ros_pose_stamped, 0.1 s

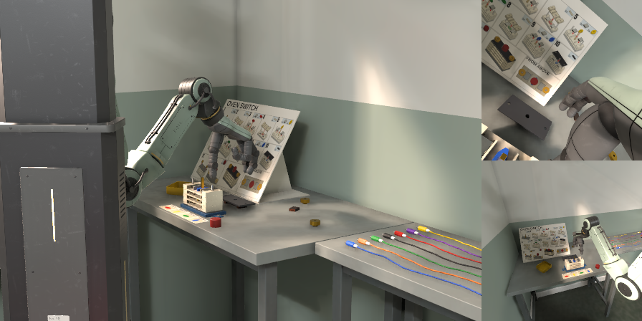R 440 -309 122, 0 1 -100, 60 -80 -1, 95, tips 19 -1 149, 30 114 150, 8 112 150, -14 48 80. Base. Camera -1643 -488 545, 98 7 -19, 7 -100 0
pose: {position: {x: 0.4403, y: -0.3092, z: 0.1215}, orientation: {x: -0.949, y: -0.314, z: -0.002, w: 0.004}}
gripper: {position: 0.0945}
thumb: {thumb_x: 0.0194, thumb_y: -0.0009, thumb_z: 0.1489}
index: {index_x: 0.0304, index_y: 0.1138, index_z: 0.1502}
middle: {middle_x: 0.0082, middle_y: 0.1116, middle_z: 0.1499}
ring: {ring_x: -0.0136, ring_y: 0.0482, ring_z: 0.0796}
base: {forward: 0.0000, left: 0.0000, turn_left: 0.000}

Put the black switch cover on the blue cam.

pose: {position: {x: 0.4599, y: -0.3582, z: 0.1014}, orientation: {x: -0.949, y: -0.314, z: -0.001, w: 0.000}}
gripper: {position: 0.0766}
thumb: {thumb_x: 0.0194, thumb_y: 0.0091, thumb_z: 0.1489}
index: {index_x: 0.0304, index_y: 0.1038, index_z: 0.1502}
middle: {middle_x: 0.0082, middle_y: 0.1016, middle_z: 0.1499}
ring: {ring_x: -0.0136, ring_y: 0.0482, ring_z: 0.0797}
base: {forward: -0.0001, left: 0.0000, turn_left: 0.000}
